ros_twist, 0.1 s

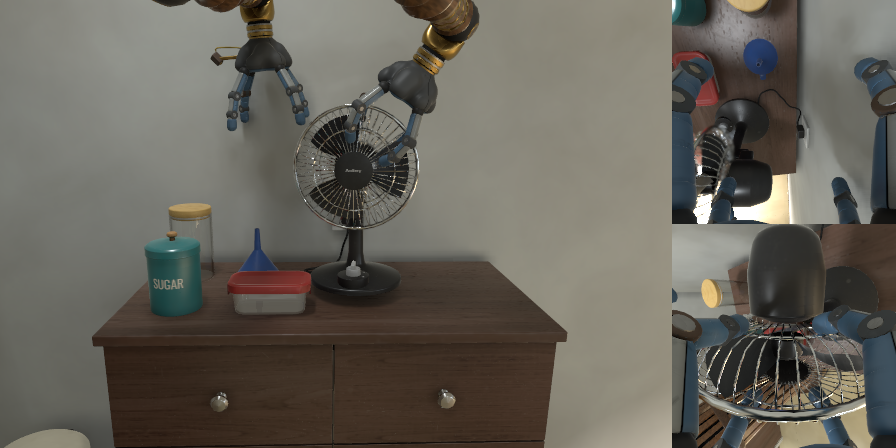R 813 -80 346, -23 52 -82, -26 -85 -46, 111, tips 0 -65 178, 61 -6 178, -5 65 178, -62 9 178. L 783 210 393, 13 0 -99, 4 100 0, 195, tips 0 110 179, 110 0 179, 0 -110 179, -110 0 179. Camera 5 -732 413, 71 66 -23, 68 -73 1

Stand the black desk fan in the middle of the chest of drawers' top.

right_twist: {linear: {x: -0.016, y: 0.127, z: -0.020}, angular: {x: -0.03, y: 0.01, z: 0.16}}
right_gripper: {position: 0.096}
right_thumb: {thumb_x: 0.000, thumb_y: 0.000, thumb_z: 0.000}
right_index: {index_x: 0.000, index_y: 0.000, index_z: 0.000}
right_middle: {middle_x: 0.000, middle_y: 0.000, middle_z: 0.000}
right_ring: {ring_x: 0.000, ring_y: 0.000, ring_z: 0.000}
left_twist: {linear: {x: -0.001, y: 0.002, z: 0.000}, angular: {x: 0.00, y: 0.00, z: 0.00}}
left_gripper: {position: 0.195}
left_thumb: {thumb_x: 0.000, thumb_y: 0.000, thumb_z: 0.000}
left_index: {index_x: 0.000, index_y: 0.000, index_z: 0.000}
left_middle: {middle_x: 0.000, middle_y: 0.000, middle_z: 0.000}
left_ring: {ring_x: 0.000, ring_y: 0.000, ring_z: 0.000}
